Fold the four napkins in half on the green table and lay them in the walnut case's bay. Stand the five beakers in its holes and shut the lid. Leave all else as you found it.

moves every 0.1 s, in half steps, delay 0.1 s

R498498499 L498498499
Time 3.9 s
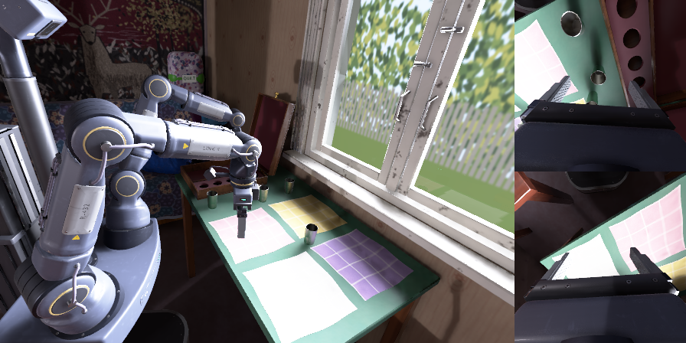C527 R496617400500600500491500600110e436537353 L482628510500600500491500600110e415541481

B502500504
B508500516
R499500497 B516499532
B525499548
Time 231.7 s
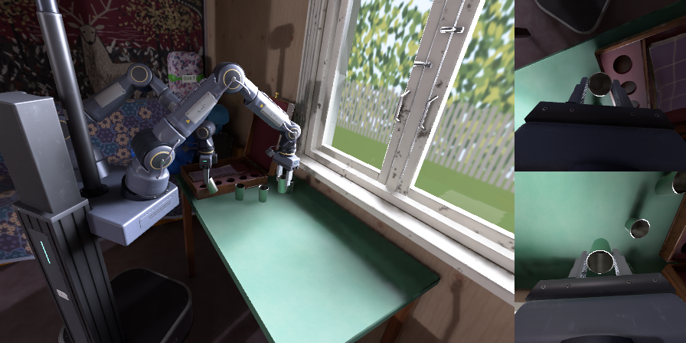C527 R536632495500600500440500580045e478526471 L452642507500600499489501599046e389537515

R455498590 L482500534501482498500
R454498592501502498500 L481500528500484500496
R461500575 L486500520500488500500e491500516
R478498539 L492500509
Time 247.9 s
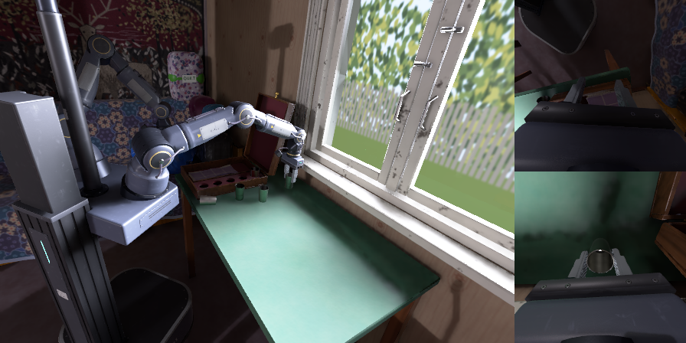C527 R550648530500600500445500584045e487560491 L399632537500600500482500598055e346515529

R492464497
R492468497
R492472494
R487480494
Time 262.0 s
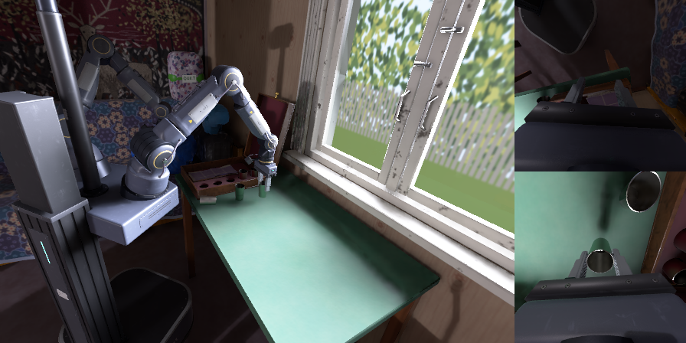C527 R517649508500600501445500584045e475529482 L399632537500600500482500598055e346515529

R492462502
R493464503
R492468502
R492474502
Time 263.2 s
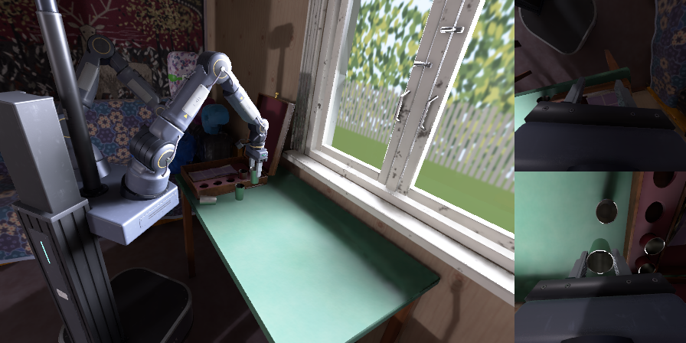C527 R505635516500600500445500584044e465519480 L399632537500600500482500598055e346515529

R451492532
R451496529
R454496529e473498522
R455498530e471498524
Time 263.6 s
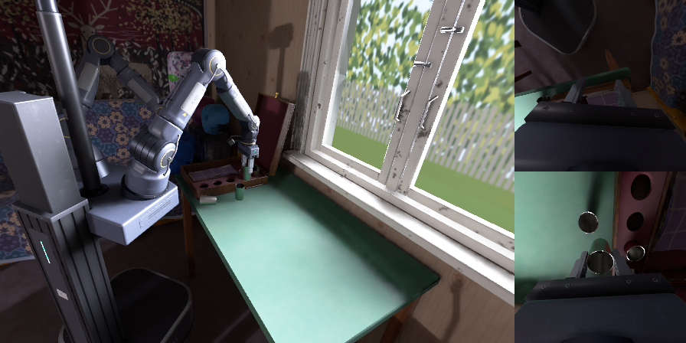C527 R495634522500600500445500584044e460518483 L399632537500600500482500598055e346515529

R452502530e476500525
R450504531e478502521
R452504530e478504521 L498500499
R456504528e481504521
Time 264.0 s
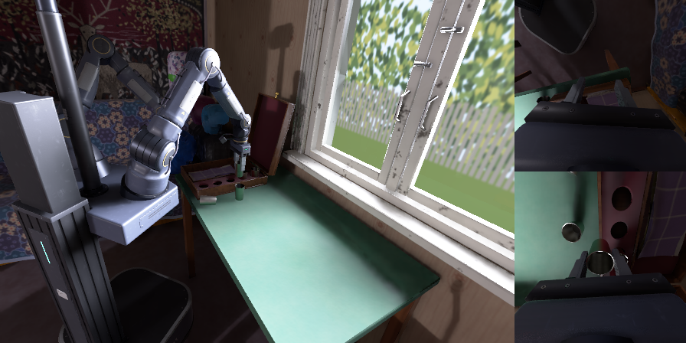C527 R486635528500600500445500584044e454517487 L399632537500600500482500598055e346515529

R464506524e485504519
R472506517e490506515
R479508513e493508514
R485508507e497508512
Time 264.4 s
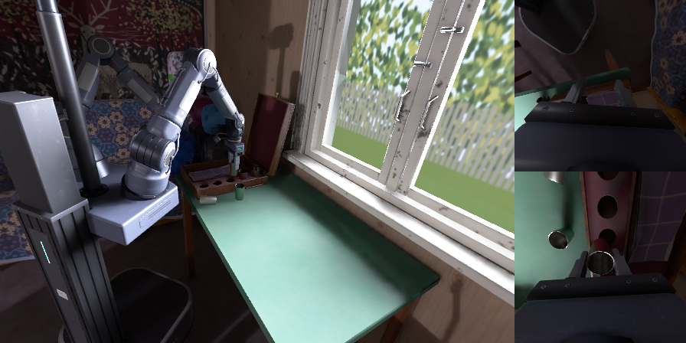C527 R479637533500600500445500584044e450518491 L399632537500600500482500598055e346515529

R491510506e498508513
R491512506e501510513
R491512506
R493512503
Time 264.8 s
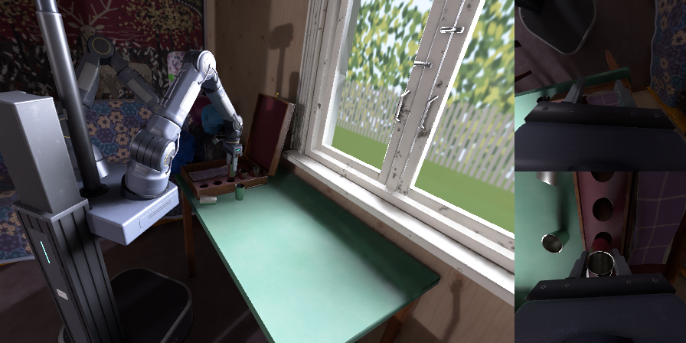C527 R477640535500600500445500584044e450519493 L399632537500600500482500598055e346515529

R493510503
R494510501
R494508501
R497504501
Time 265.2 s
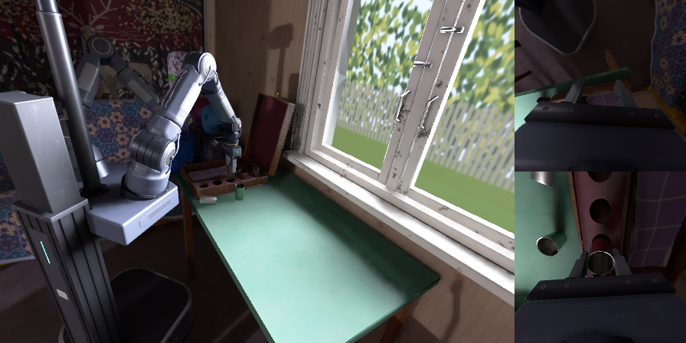C527 R476642535500600500445500584044e450521495 L399632537500600500482500598055e346515529

hold
R498498499
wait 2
R498500499
R498502499
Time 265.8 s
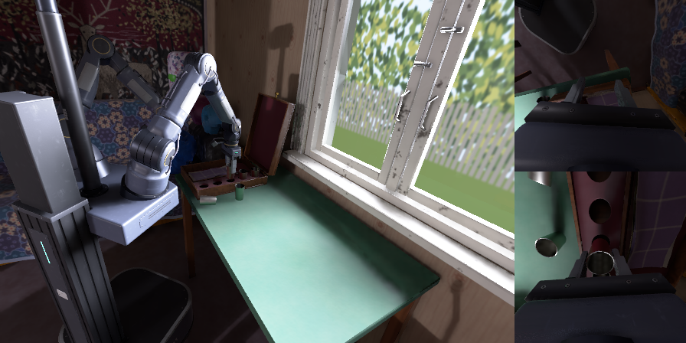C527 R476643536500600500445500584044e450522496 L399632537500600500482500598055e346515529

R498506499
R498508499
R498510499
R498512499
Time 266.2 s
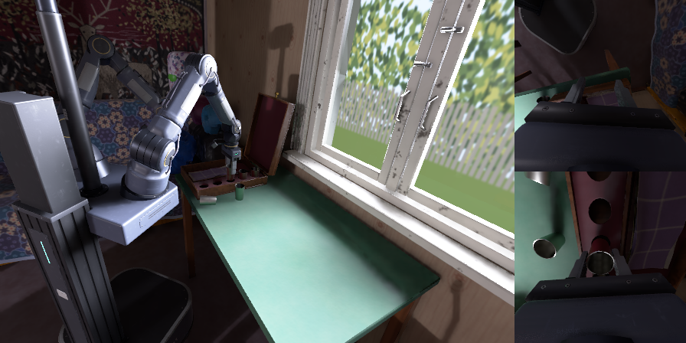C527 R476645536500600500445500584044e451522496 L399632537500600500482500598055e346515529

R498514499
R500516500
R500516500
R500516500
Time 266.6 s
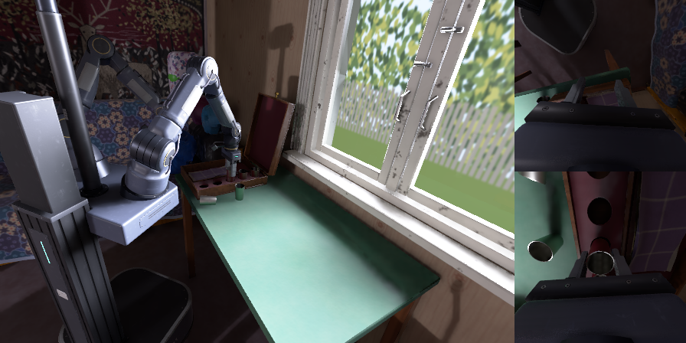C527 R476648536500600500445500584044e452524498 L399632537500600500482500598055e346515529

R498514499
R498512499
R498508499
R498508499
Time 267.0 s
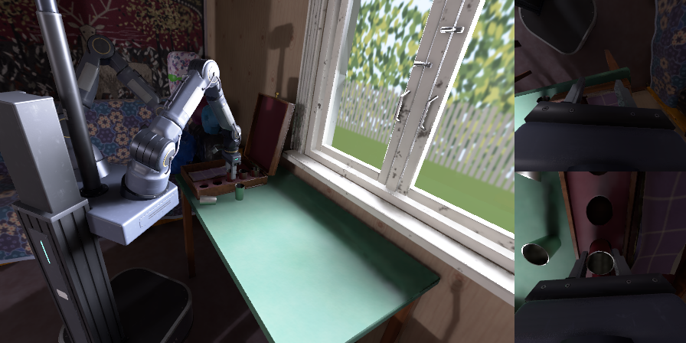C527 R476652536500600500445500584044e452527500 L399632537500600500482500598055e346515529

R498510499
R498510499
R499508497
R499506497
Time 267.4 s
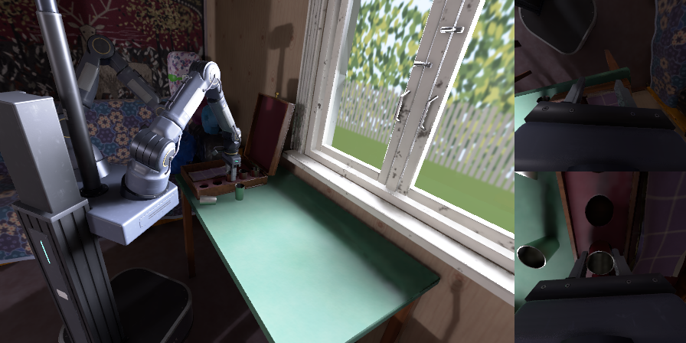C527 R476654536500600500445500584044e453528501 L399632537500600500482500598055e346515529

R497504498
R498502499
R498500499
hold
hold
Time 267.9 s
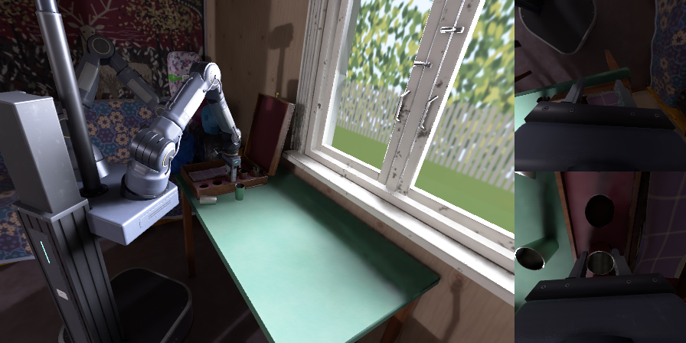C527 R476655536500600500445500584044e454529502 L399632537500600500482500598055e346515529

R498500499498500499513
hold
R498500499500500500500
hold
hold
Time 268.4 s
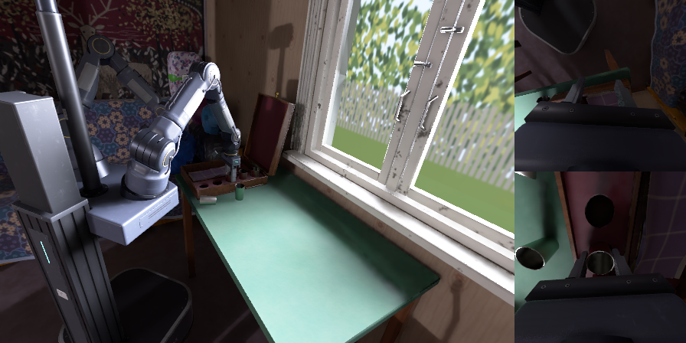C527 R476655536500600500445500584051e453529502 L399632537500600500482500598055e346515529

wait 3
R498496499
R498492499
R499484497
R499478497
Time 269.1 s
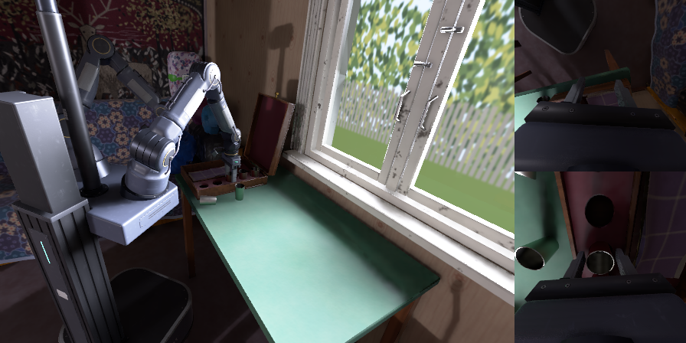C527 R476655536500600500445500584057e453529502 L399632537500600500482500598055e346515529

R499472497
R498466496
R498464496
R499466497
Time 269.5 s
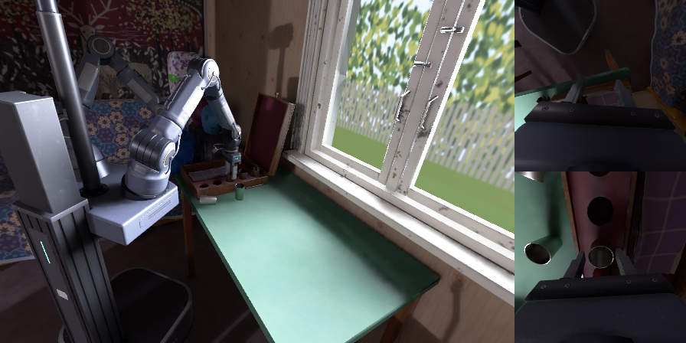C527 R476650536500600500445500584057e452526499 L399632537500600500482500598055e346515529

R501472496
R501476496
R500482493500500500503
R503486488
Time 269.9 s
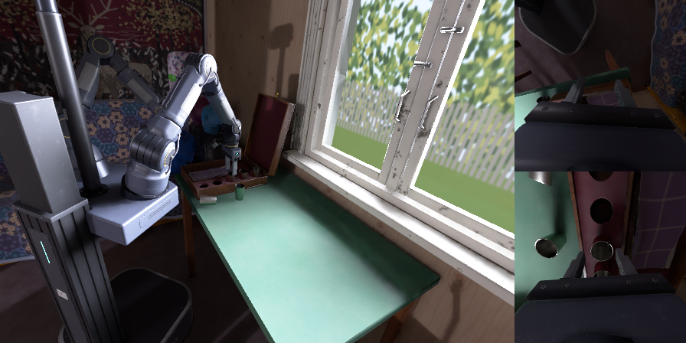C527 R477644535500600500445500584057e451522496 L399632537500600500482500598055e346515529

R509490477
R514492466
R519494458
R521494451
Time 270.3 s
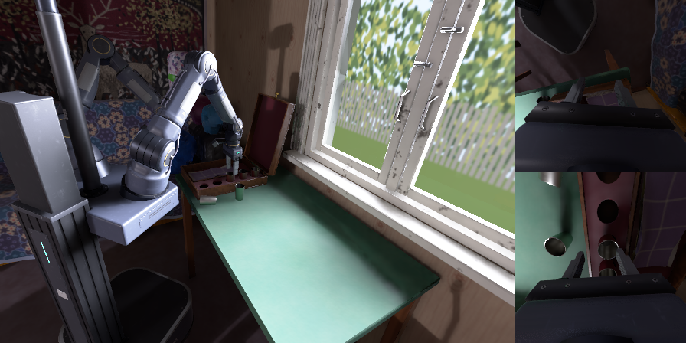C527 R478642531500600500445500584060e452520492 L399632537500600500482500598055e346515529

R522494454
R520496456
R517498461500500500503
R515500464
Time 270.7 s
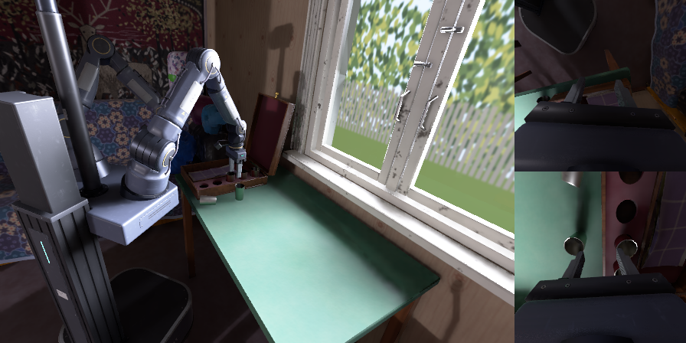C527 R483641522500600500445500584060e455517487 L399632537500600500482500598055e346515529

R514502466
R514506466
R514508469
R513508470
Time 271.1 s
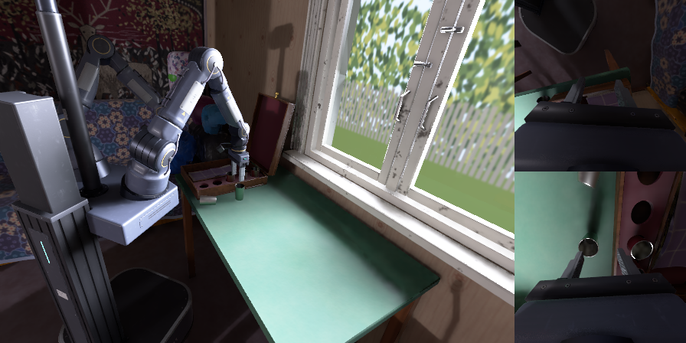C527 R487642514500600500445500584063e459517483 L399632537500600500482500598055e346515529

R509506477
R505504482
R502502489
hold
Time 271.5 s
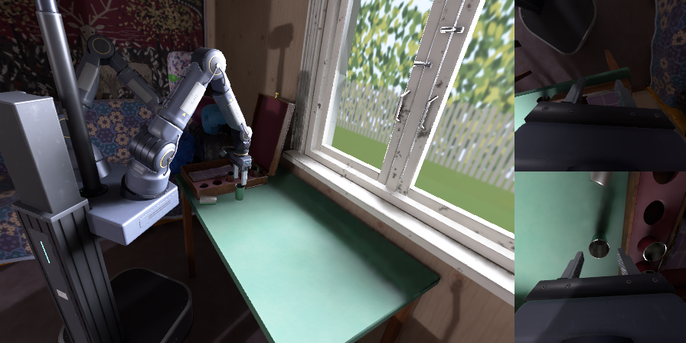C527 R489643510500600500445500584063e460517482 L399632537500600500482500598055e346515529

hold
R498502499
R499506497
R499512497
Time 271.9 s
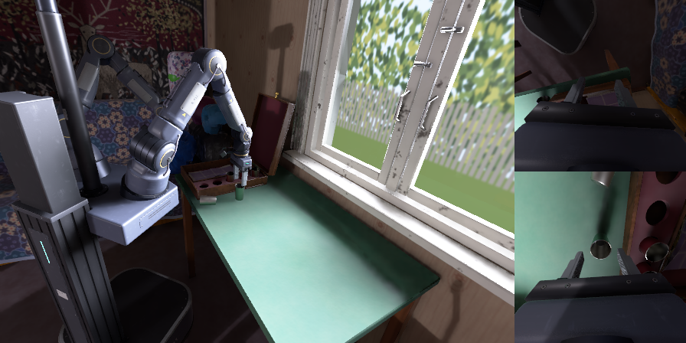C527 R489644509500600500445500584063e461517482 L399632537500600500482500598055e346515529

R499518497
R498524499
R498526499500500500497
R498528499
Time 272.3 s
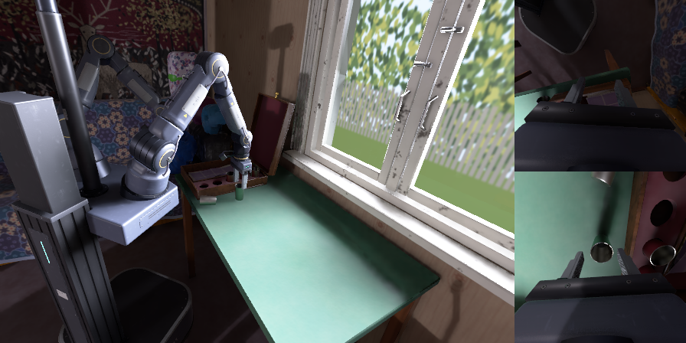C527 R489649509500600500445500584063e463521484 L399632537500600500482500598055e346515529

R499526497
R498524496500500500497
R499520497
R498516499
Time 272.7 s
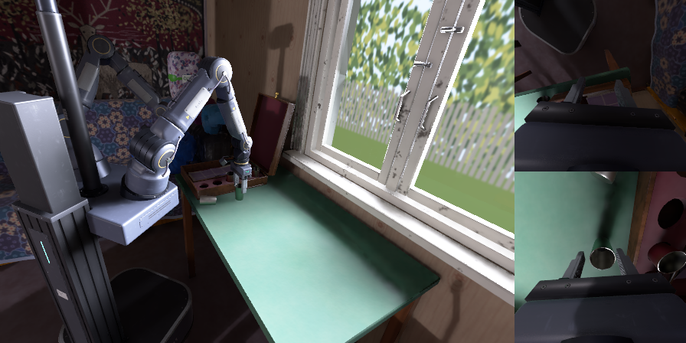C527 R490655509500600500445500584059e466525487 L399632537500600500482500598055e346515529

R498508499
R498504499
hold
hold
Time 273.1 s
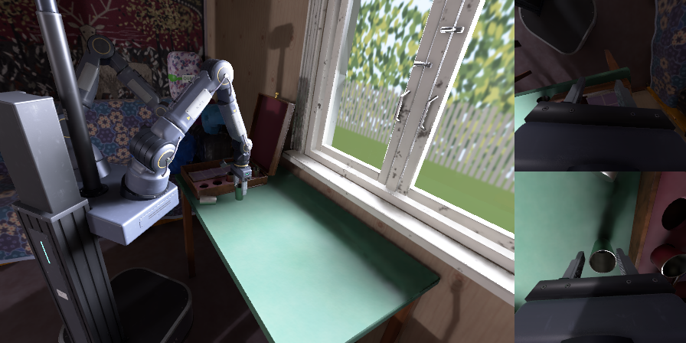C527 R490656509500600500445500584059e466526488 L399632537500600500482500598055e346515529

R498498499501500498492
hold
hold
hold
R497498498500500500492
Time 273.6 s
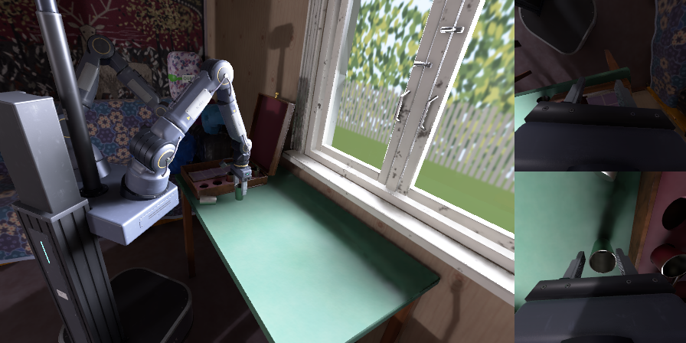C527 R490656509500600500445500584051e466526488 L399632537500600500482500598055e346515529

hold
R498498499500500500492
hold
hold
